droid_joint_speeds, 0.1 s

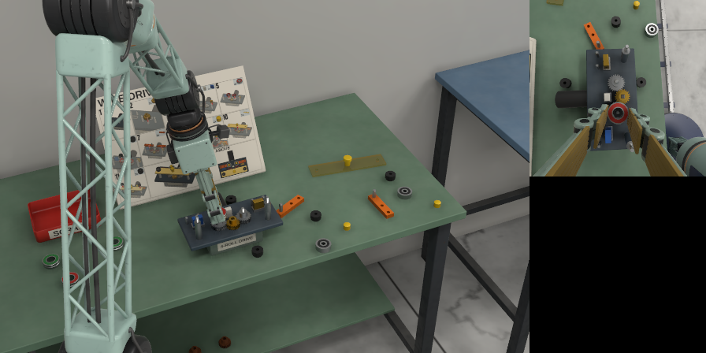R joints 33 16 128 -17 34 81, 473 -346 121, -3 -17 -99, -99 17 1, 40. Torso joints 9. Base. Camera -893 1 1298, 75 -26 -61, -36 -93 -4

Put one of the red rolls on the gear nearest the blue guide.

[0.00, 0.02, 0.01, -0.01, -0.02, 0.01, 0.99, 0.000, 0.000, 0.000, 0.00]
